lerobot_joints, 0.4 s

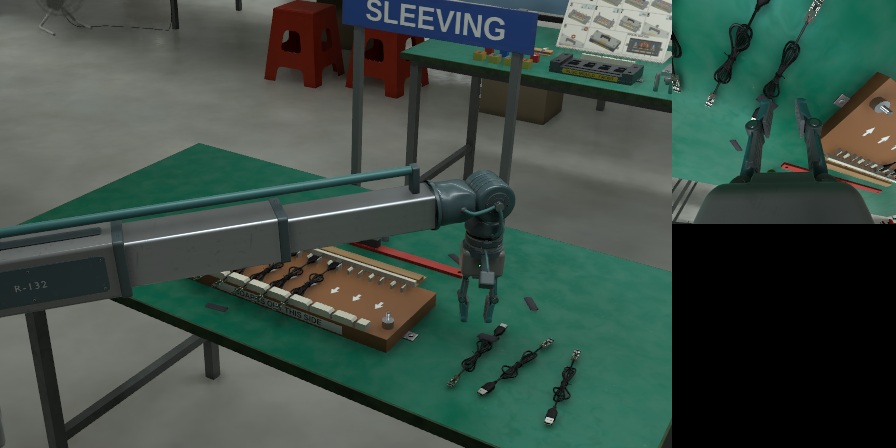R joints 9 93 224 226 0 -94 107, 946 -140 81, -1 0 -100, -90 44 1, 30. Torso joints 546. Base. Camera 186 -1218 903, 37 81 -45, 91 -41 1
{"j1.pos": 9.0, "j2.pos": 93.3, "j3.pos": 224.3, "j4.pos": 225.5, "j5.pos": 0.2, "j6.pos": -93.6, "j7.pos": 107.0, "grip.pos": 31, "t1.pos": 546.1, "forward.pos": 0.0, "left.pos": 0.0, "turn_left.pos": 0.0}

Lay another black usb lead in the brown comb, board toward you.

{"j1.pos": 12.7, "j2.pos": 91.6, "j3.pos": 257.0, "j4.pos": 258.2, "j5.pos": 0.2, "j6.pos": -91.5, "j7.pos": 143.8, "grip.pos": 31, "t1.pos": 546.1, "forward.pos": 0.0, "left.pos": 0.0, "turn_left.pos": 0.0}
